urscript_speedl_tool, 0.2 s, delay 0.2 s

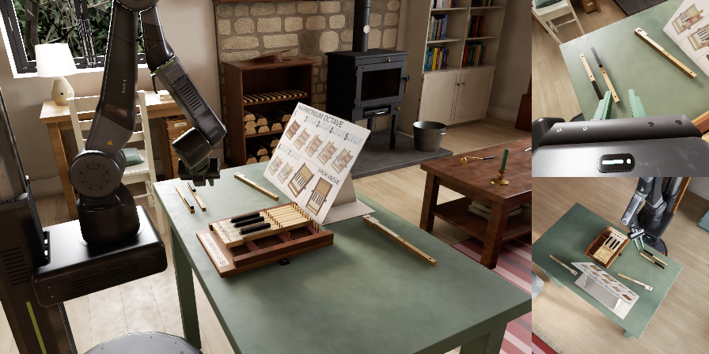R -197 474 1092, -1 72 70, 100 -1 2, 29. Base. Camera 581, -1 39 92, 100 3 0

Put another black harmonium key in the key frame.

speedl(in_tool([0.014, -0.079, 0.096, 0.44, 0.00, -0.47]), a=5)
rq_move(188)
set_base([0.000, 0.000, 0.00])
